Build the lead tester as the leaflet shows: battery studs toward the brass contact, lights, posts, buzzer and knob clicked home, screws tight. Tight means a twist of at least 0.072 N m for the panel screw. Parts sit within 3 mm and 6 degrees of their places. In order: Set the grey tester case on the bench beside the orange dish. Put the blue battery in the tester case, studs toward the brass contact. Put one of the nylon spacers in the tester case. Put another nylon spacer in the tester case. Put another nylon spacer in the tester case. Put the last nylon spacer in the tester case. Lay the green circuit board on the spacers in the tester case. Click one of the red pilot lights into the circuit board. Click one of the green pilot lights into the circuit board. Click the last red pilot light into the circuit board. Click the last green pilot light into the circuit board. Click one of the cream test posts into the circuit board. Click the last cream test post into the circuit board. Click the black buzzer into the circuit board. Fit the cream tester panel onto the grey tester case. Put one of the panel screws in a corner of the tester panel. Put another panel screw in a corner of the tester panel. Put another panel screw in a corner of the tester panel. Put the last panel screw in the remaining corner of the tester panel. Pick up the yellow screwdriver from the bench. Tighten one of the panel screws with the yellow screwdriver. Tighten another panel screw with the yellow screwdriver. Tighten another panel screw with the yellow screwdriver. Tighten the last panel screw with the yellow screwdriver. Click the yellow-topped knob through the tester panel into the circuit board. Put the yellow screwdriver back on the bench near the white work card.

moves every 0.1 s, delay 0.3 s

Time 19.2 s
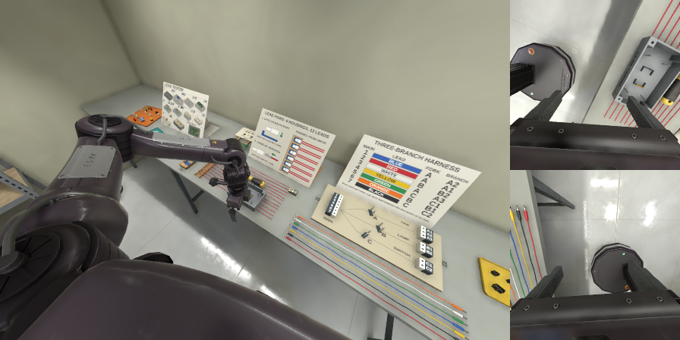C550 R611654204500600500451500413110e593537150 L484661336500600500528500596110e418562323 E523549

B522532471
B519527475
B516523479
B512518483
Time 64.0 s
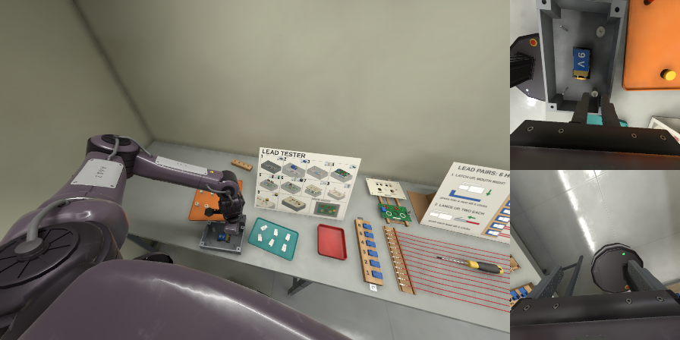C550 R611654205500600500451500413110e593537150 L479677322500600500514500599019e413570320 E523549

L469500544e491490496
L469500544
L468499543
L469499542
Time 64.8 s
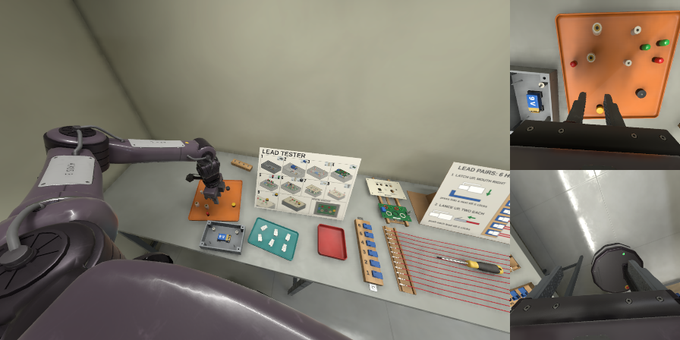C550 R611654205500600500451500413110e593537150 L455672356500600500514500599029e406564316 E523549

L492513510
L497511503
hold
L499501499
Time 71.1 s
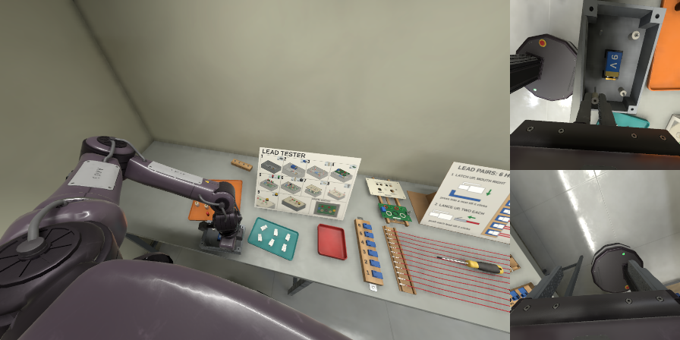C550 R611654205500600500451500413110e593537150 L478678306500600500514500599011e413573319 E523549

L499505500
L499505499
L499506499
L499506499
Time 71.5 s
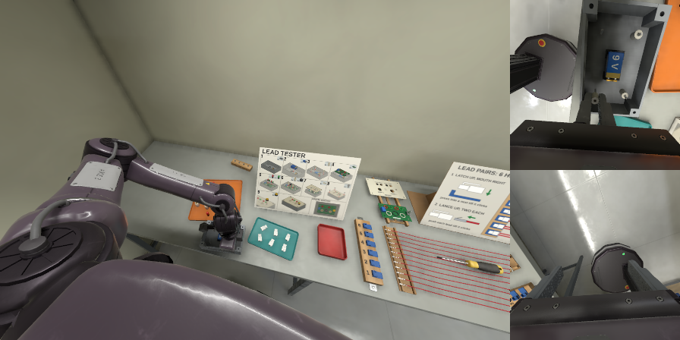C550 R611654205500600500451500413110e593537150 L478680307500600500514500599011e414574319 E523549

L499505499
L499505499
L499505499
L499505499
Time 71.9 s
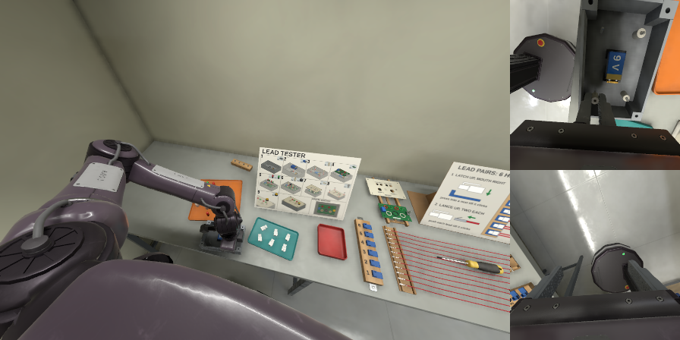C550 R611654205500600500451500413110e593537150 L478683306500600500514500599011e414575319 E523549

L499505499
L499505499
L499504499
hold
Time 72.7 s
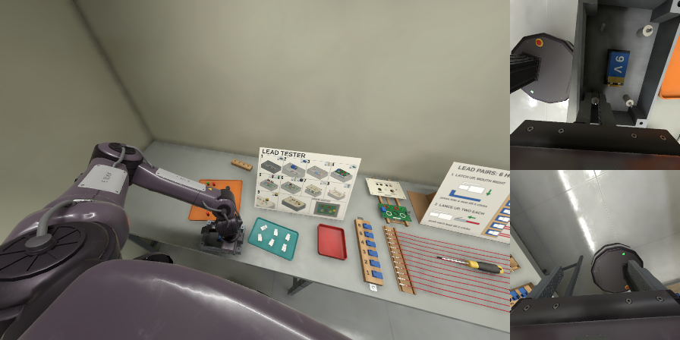C550 R611654205500600500451500413110e593537150 L478687306500600500514500599011e416577319 E523549

hold
L499499500
hold
hold
hold
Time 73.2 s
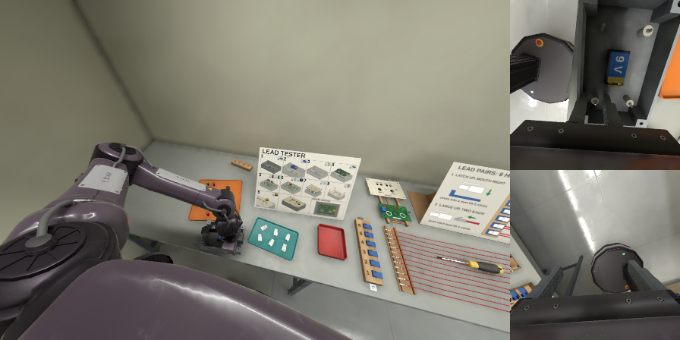C550 R611654205500600500451500413110e593537150 L478687306500600500514500599019e416577319 E523549

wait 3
L498500500
hold
hold
L499495499
L499489499
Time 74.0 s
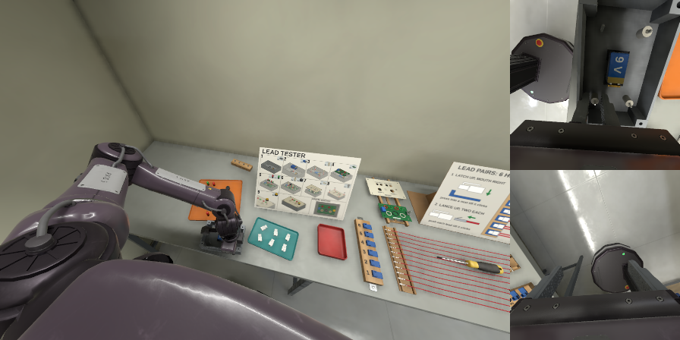C550 R611654205500600500451500413110e593537150 L478687307500600500514500599019e415577319 E523549

L499479500e497490501
L498471502500500500510e494484502
L490471512
L481476524
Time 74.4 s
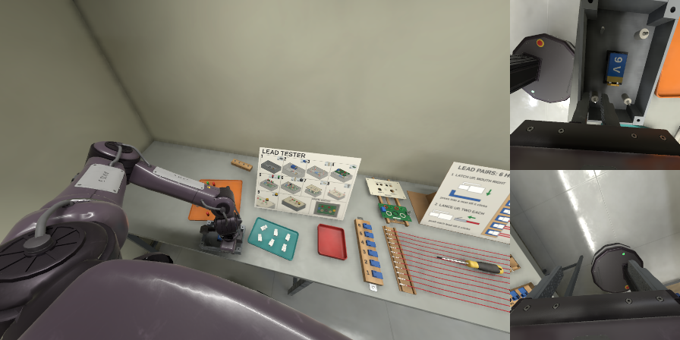C550 R611654205500600500451500413110e593537150 L478684306500600500514500599019e414576319 E523549

L474487534
L470497540
L469500542
L469500542
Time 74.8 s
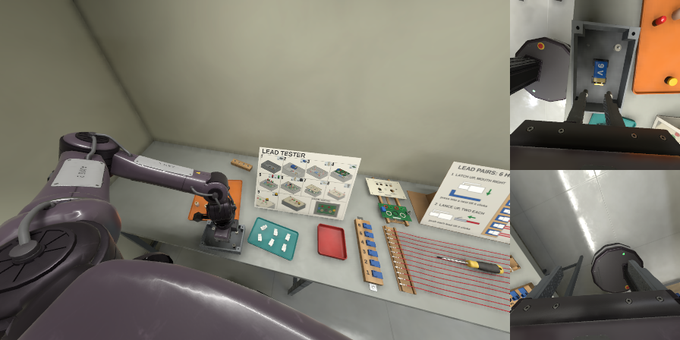C550 R611654205500600500451500413110e593537150 L471672317500600500514500599029e405567316 E523549

L469499542500500500500
L469499542e496494497
L469500541e499494500
L469500541
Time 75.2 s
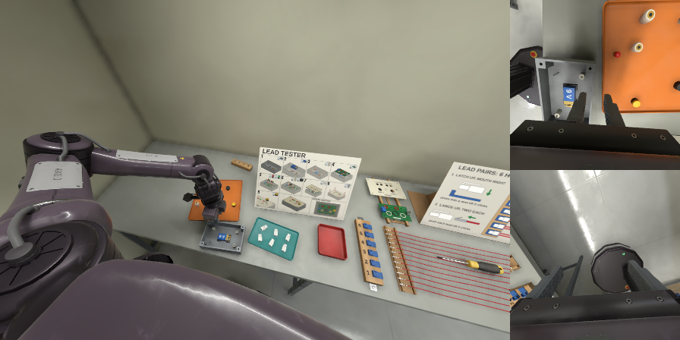C550 R611654205500600500451500413110e593537150 L457672336500600500514500599029e399563311 E523549

L469500541
L469499542
L470499541
L472501537
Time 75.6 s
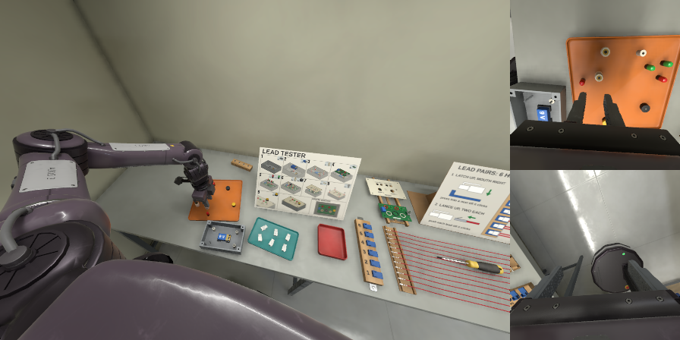C550 R611654205500600500451500413110e593537150 L445672352500600500514500599029e399562311 E523549

L478507529
L485512520
L492513509
L497511502
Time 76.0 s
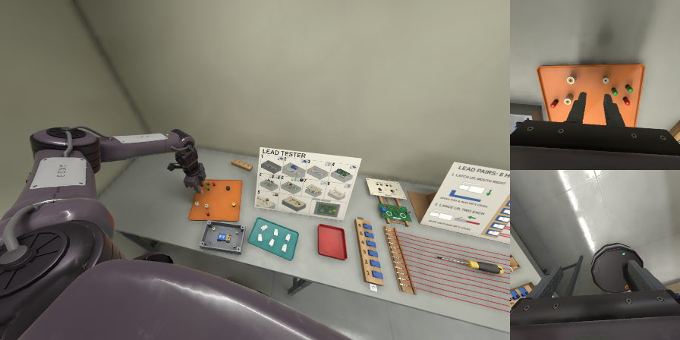C550 R611654205500600500451500413110e593537150 L433673370501600500514500599029e403563314 E523549

L500506499
hold
hold
hold
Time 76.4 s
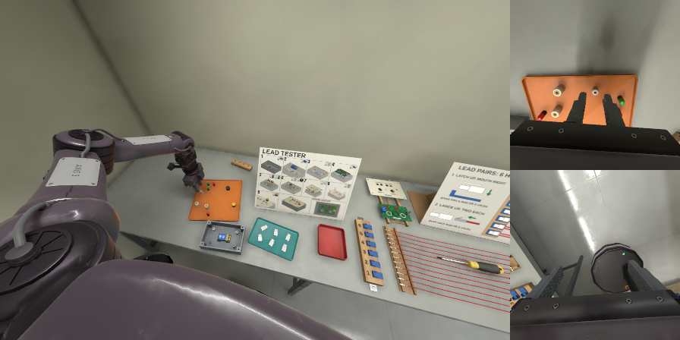C550 R611654204500600500451500413110e593537150 L430679374500600500514500599029e407566317 E523549

hold
hold
hold
L500498498
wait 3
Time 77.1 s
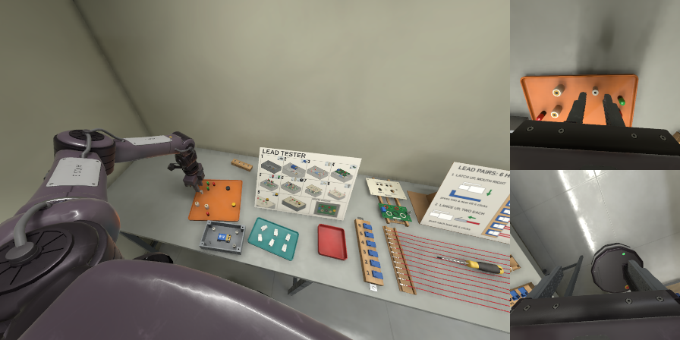C550 R611654205500600500451500413110e593537150 L430678373500600500514500599029e407566316 E523549

L500504500
L501509500
L501515500
L501519500e512508506
L500516499
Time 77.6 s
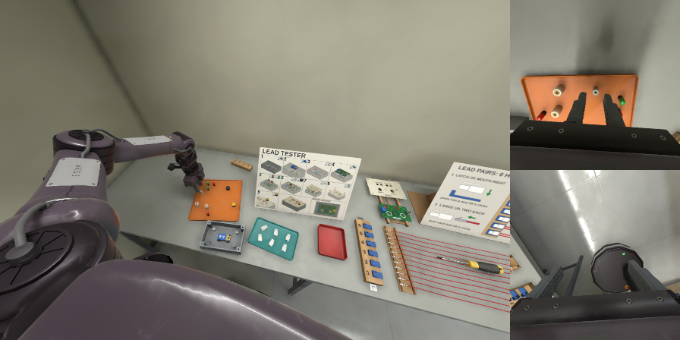C550 R611654205500600500451500413110e593537150 L430679374500600500514500599029e408567317 E523549

L500510500
L500505499
hold
hold
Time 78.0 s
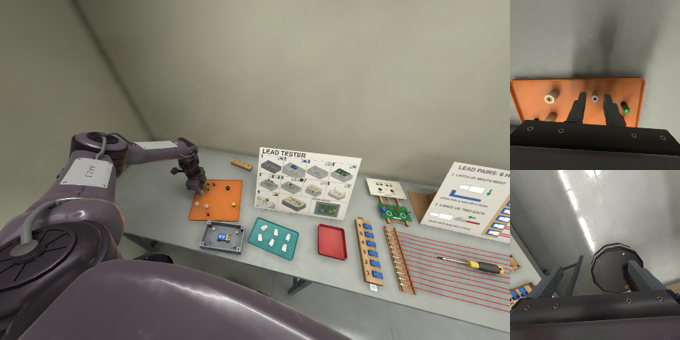C550 R611654205500600500451500413110e593537150 L430686374500600500514500599029e411570318 E523549

L499499499500500500478
hold
hold
hold
hold
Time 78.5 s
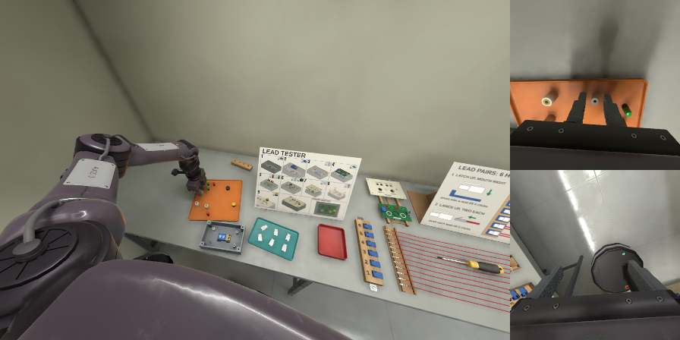C550 R611654205500600500451500413110e593537150 L430688374500600500514500599029e412571319 E523549

hold
hold
hold
L500495499
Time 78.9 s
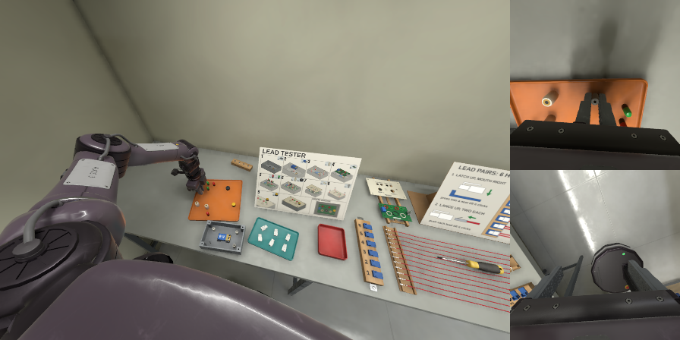C550 R611654205500600500451500413110e593537150 L430688374500600500514500599011e412571319 E523549

L500488499
L500478499
L500469498
L503464490
L507466478
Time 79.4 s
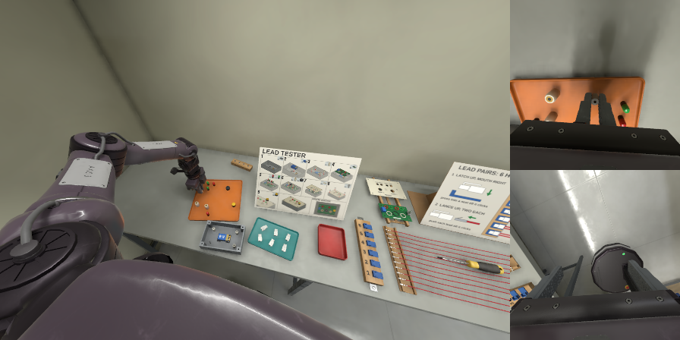C550 R611654204500600500451500413110e593537150 L430684374500600500514500599011e411569318 E523549

L512479465
L516493454
L517499449
L517500449
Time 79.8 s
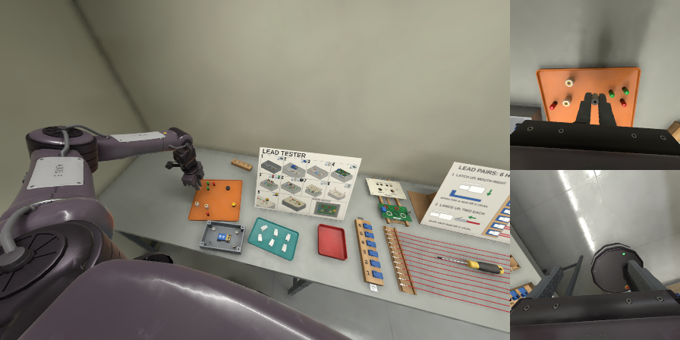C550 R611654204500600500451500413110e593537150 L433670367500600501514499599011e402562313 E523549

L517500449
L517500449e491498489
L517500449e494498492
L517500450e497499495
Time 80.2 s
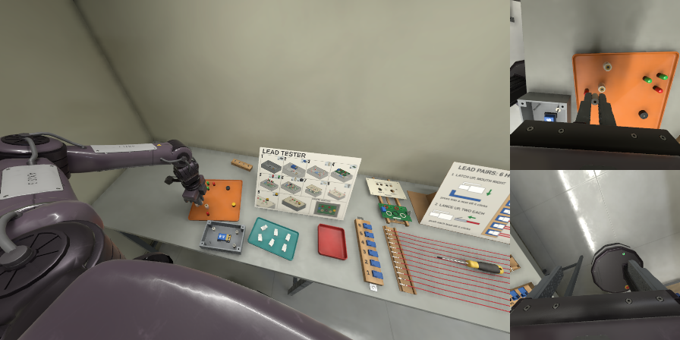C550 R611654205500600500451500413110e593537150 L440669345500600500514500599011e393560305 E523549

L516500451
L515501455
L511509466
L507516479
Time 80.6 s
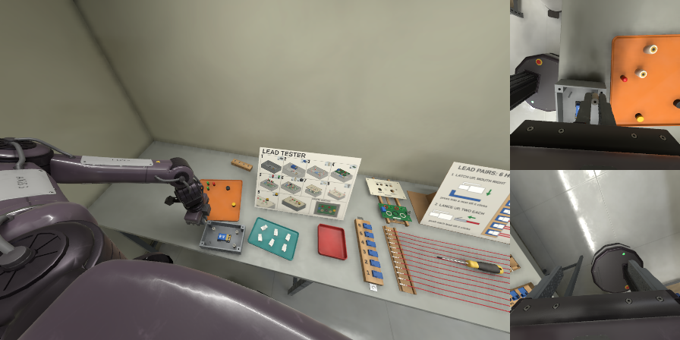C550 R611654205500600500451500413110e593537150 L448669323500600500514500599011e390560301 E523549

L503516490
L500512497
L499507499
hold
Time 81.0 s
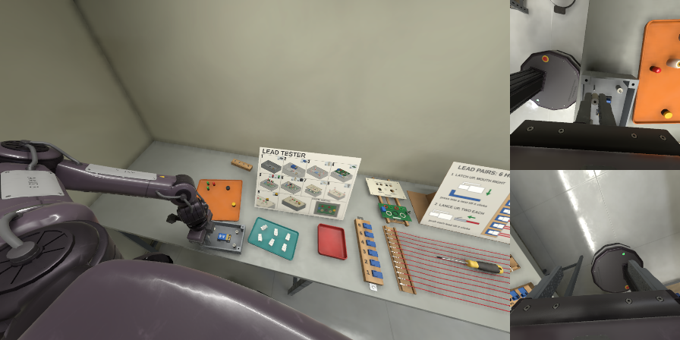C550 R611654205500600500451500413110e593537151 L452674311500600500514500599011e391562302 E523549

hold
hold
hold
L500502500
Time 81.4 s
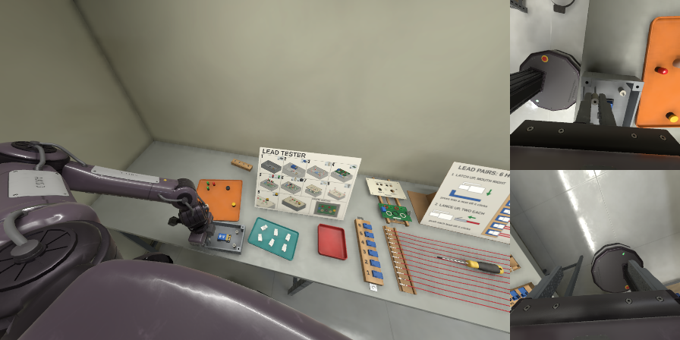C550 R611654205500600500451500413110e593537150 L452677310500600500514500599011e392563303 E523549

L500504500
L499505500501501501500
L499505500
L499505499500500500500
L499505499
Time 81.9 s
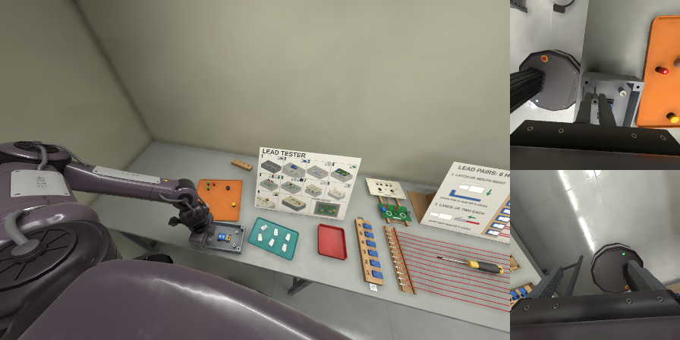C550 R611654205500600500451500413110e593537150 L452678310500600500514500599011e392563304 E523549

L500505499
L500505499
L499505500
L499505500
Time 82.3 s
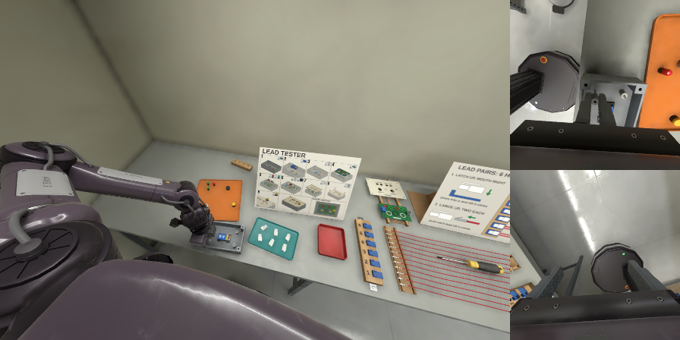C550 R611654205500600500451500413110e593537150 L452680310500600500514500599011e393565305 E523549

L500505499
L500505499
L499505499
L499506499
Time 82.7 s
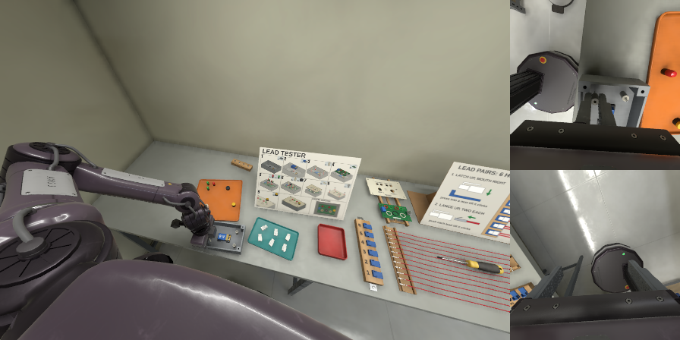C550 R611654205500600500451500413110e593537150 L452683310500600500514500599011e394566305 E523549

L500506499
L499505500
L499504500
hold
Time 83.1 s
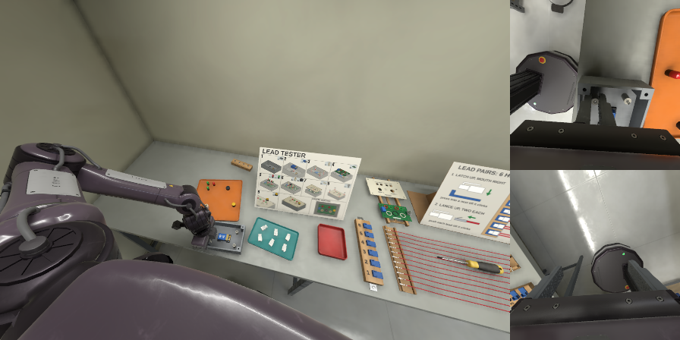C550 R611654205500600500451500413110e593537150 L452685310500600500514500599011e395567306 E523549

L500501499
hold
hold
L499500499500500500514
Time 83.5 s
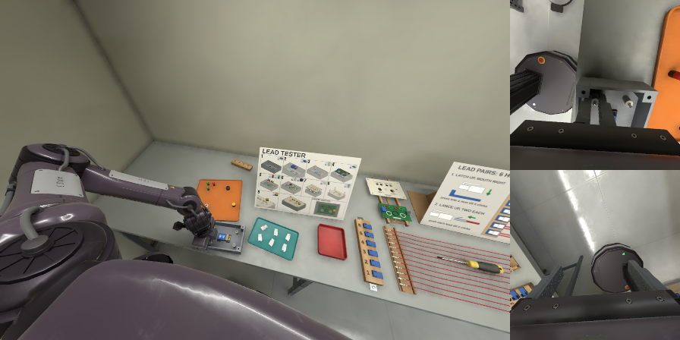C550 R611654205500600500451500413110e593537150 L452687311500600500514500599011e396568307 E523549

L499499499500500500508
hold
hold
hold
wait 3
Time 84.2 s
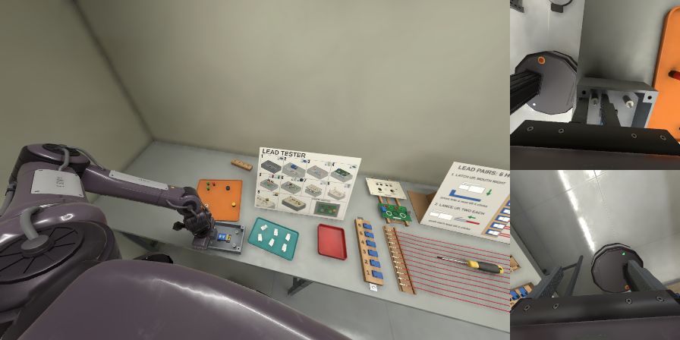C550 R611654205500600500451500413110e593537150 L452687310499600500514500599019e396568307 E523549

L500496500
L500491500
L499482499
L498474499
L493468496
L484466493500501500500
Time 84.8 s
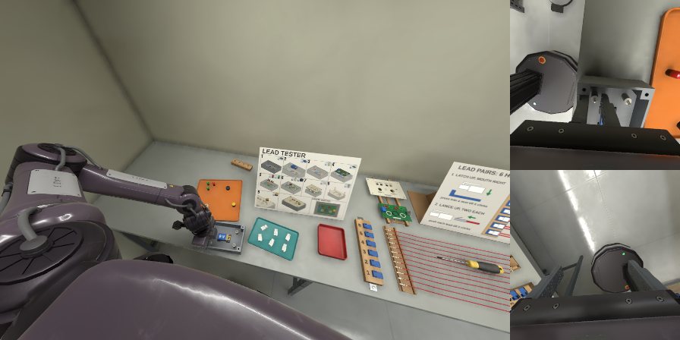C550 R611654205500600500451500413110e593537150 L452684310499600500514500599019e395567306 E523549

L471472489500503500500
L461480484500503500500
L457484482500503500500
L457485482500504500500
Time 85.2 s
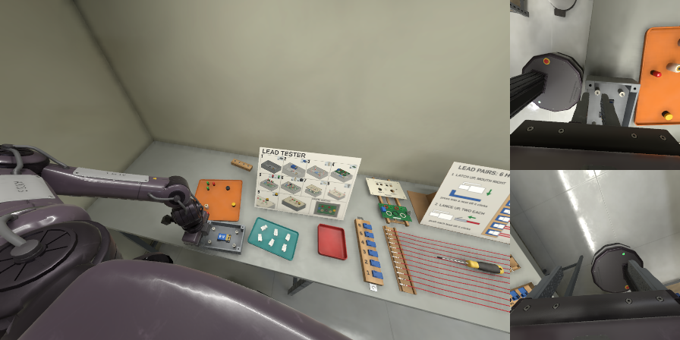C550 R611654205500600500451500413110e593537150 L447670308500600500516500599019e387561298 E523549

L458485483500504500500e486483438
L458485483499503500500e493482439
L459485483500503500500e500481445
L460486484500503500500e504481449
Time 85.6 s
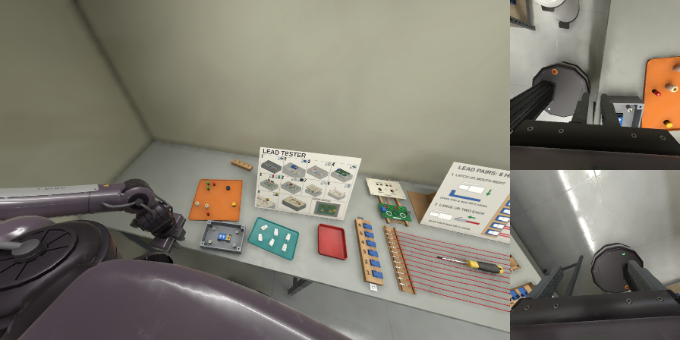C550 R611654205500600500451500413110e593537151 L429663301500600500521500598019e377552274 E523549

L466487487500503500500e506483459
L474490490e506487471
L483494493500501501500
L490497496
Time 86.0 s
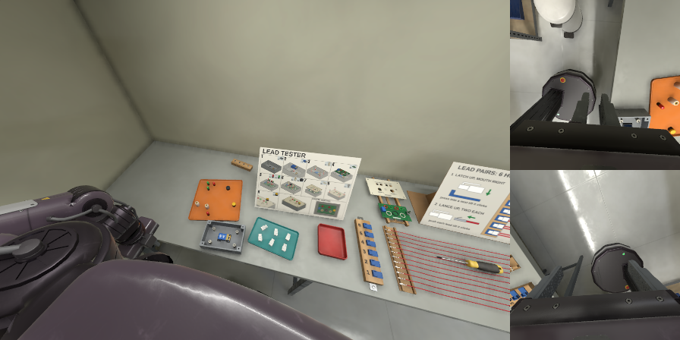C550 R611654205500600500451500413110e593537151 L411657295500600500526500597019e376544248 E523549

L495499499500501500500
L498499500
hold
hold
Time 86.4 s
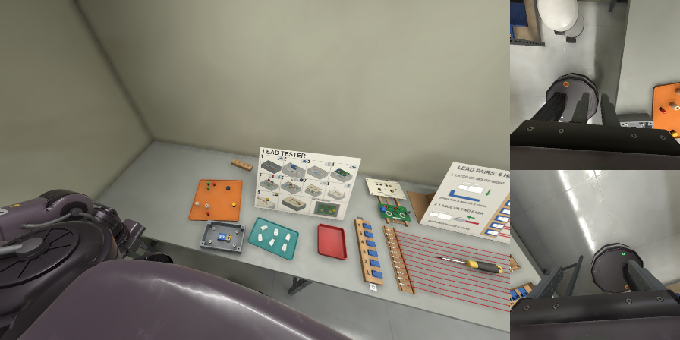C550 R611654205500600500451500413110e593537151 L404654292500600500527500596019e378540239 E523549

hold
hold
L501501500
hold
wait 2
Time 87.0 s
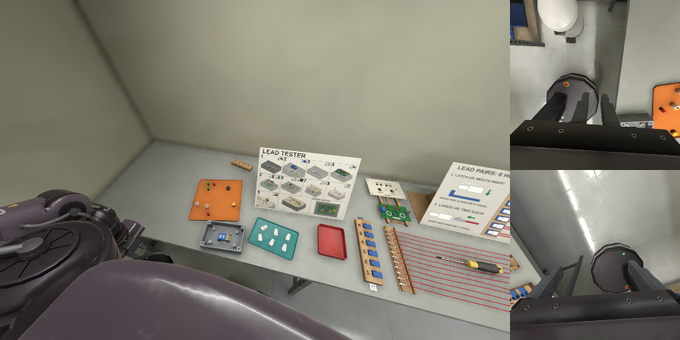C550 R611654205500600500451500413110e593537151 L404654292500600500528500596019e378540239 E523549

B499497504
B496488516
B491476532
B488465547
B486456557
